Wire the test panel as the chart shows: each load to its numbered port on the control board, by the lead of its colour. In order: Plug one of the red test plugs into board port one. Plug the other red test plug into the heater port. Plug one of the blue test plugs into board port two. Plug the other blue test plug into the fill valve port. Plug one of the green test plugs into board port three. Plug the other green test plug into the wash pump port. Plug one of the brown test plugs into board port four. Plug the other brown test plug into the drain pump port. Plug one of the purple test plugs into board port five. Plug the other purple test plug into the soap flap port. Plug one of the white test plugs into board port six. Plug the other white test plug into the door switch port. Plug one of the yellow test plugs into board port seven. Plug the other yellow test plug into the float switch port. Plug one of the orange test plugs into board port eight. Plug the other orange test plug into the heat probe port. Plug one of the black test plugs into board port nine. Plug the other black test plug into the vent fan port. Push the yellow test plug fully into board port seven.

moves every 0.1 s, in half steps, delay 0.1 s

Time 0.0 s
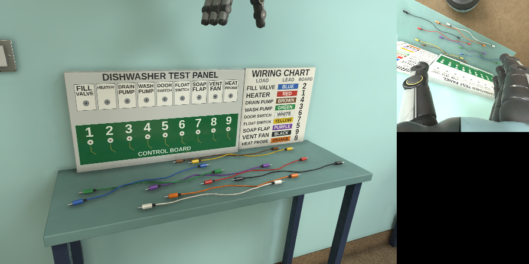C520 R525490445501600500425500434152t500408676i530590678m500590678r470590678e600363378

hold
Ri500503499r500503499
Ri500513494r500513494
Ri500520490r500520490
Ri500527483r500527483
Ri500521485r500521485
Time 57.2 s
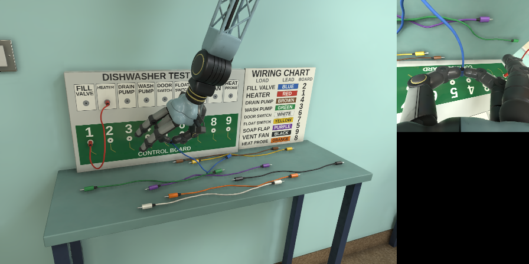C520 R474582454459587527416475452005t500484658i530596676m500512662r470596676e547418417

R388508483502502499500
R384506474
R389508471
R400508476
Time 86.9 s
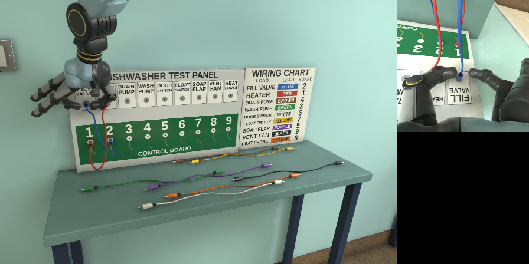C520 R417555447470587539413492452023t500476657i530624657m500522660r470625657e514429361

R509480487e503484479
R514464482e510470470
R524452471500504500500e518454465
R538448462499506498500t500501500e524446456
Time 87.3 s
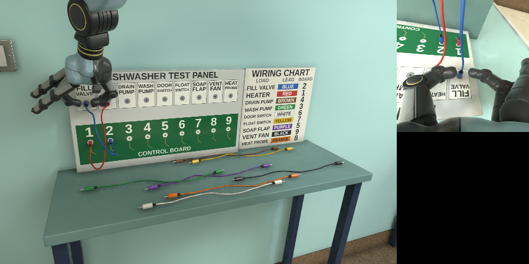C520 R419550444470587539413492452023t500475658i530624657m500521660r470625657e516423356

R554458454499510498500e526444444
R570474446496516498500e525450435
R589500439496524498500e521462425
R607528433495528496500e516474421
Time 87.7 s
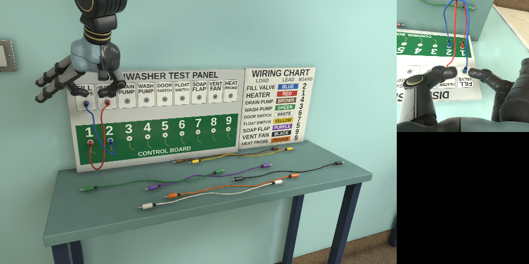C520 R432542434473587541409491460022t500476658i530624657m500521660r470625657e522412343

R618548433493532497500e512486422
R622554435493534497500e510494425
R623560448493536497500e505504440
R623564467491538496500e497510462
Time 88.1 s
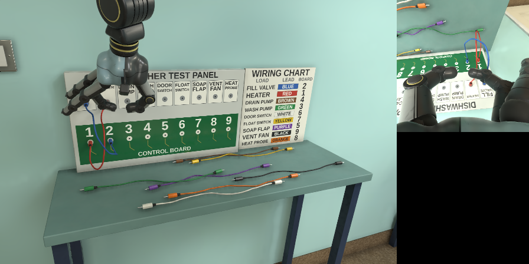C520 R457552420483589542402490482022t500476658i530624657m500521660r470625657e525409329

R619568498491540496500e489518493
R614572527492542498500e481524526
R610574554490542499500e476528560
R606572575491544501500e474532587
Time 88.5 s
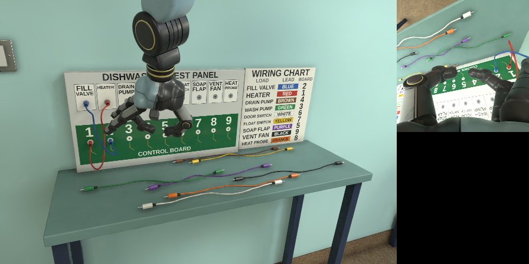C520 R482566422496592540401490512022t500476658i530624657m500521660r470625657e521413334

R604574586491544501500e477534607
R600572588492542503500e483536619
R597570586492540505500e490536622
R592564582492540505500e499536621
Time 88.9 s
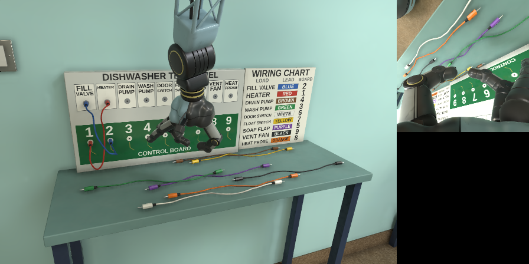C520 R504581439506594534410490542022t500476658i530624657m500521660r470625657e517421357

R579560573493534504500e505536613
R562552565495528503500e508534599
R544542551497520502500
R526530538499512503500
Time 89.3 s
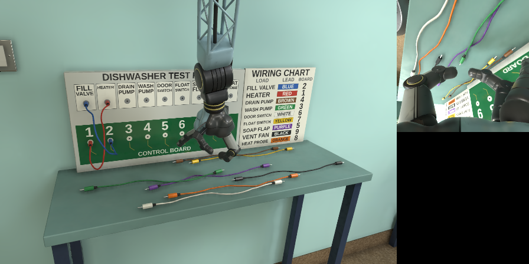C520 R519594454511595528423490563022t500476658i530624657m500521660r470625657e518428377

R513520525499506503500
R503512517
hold
R498502501
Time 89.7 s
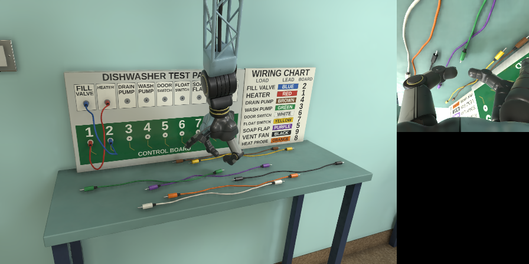C520 R521598459511596527426490566022t500476658i530624657m500521660r470625657e519431383

hold
hold
R497510499504502495500t500498500m500502500
R494518499511506491500t500494500m500506500
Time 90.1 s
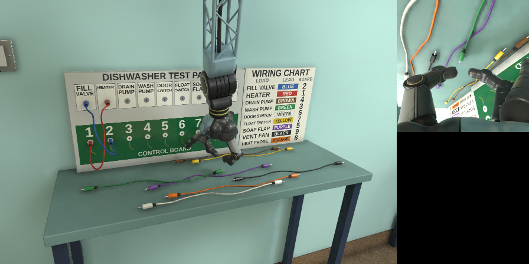C520 R521598459511596527426490566022t500476658i530624657m500521660r470625657e517433381

R488528496516508488500t500491500m500509500
R485532498519510486500t500489501m500511500e439606387
R486536497520510483500t500490503m500511505e445618383
R486536497519508486500e459616394
